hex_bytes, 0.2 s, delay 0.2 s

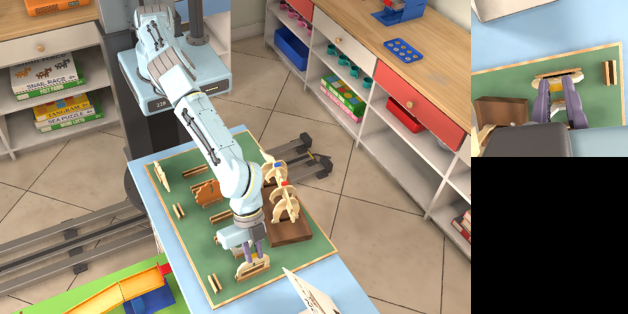R 49 927 558, 20 89 -41, -90 0 -44, 16. Camera 1021, 0 73 68, 100 0 0

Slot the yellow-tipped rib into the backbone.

87080371B800800800FFF
